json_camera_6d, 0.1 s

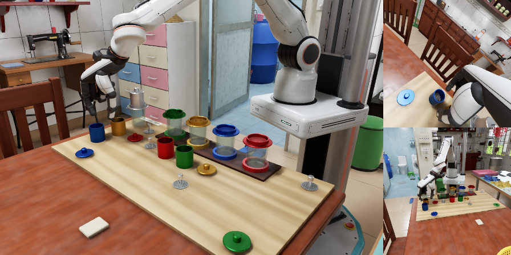R -294 -49 984, 1 92 38, -86 -19 48, 37, tips 21 26 176, 21 108 178, 9 61 105, -14 57 94, -30 55 85. Camera 1189, -1 -92 -38
{"arm": {"position": [-0.294, -0.049, 0.984], "rotation": [-0.517, 0.333, -0.788, -0.856, -0.187, 0.483], "gripper": 0.037, "thumb": [0.021, 0.026, 0.176], "index": [0.021, 0.108, 0.178], "middle": [0.009, 0.061, 0.105], "ring": [-0.014, 0.057, 0.094], "little": [-0.030, 0.055, 0.085]}}

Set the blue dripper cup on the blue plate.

{"arm": {"position": [-0.311, -0.042, 0.990], "rotation": [-0.518, 0.324, -0.792, -0.855, -0.199, 0.478], "gripper": 0.037, "thumb": [0.021, 0.026, 0.176], "index": [0.021, 0.108, 0.178], "middle": [0.009, 0.062, 0.105], "ring": [-0.014, 0.057, 0.094], "little": [-0.030, 0.056, 0.084]}}
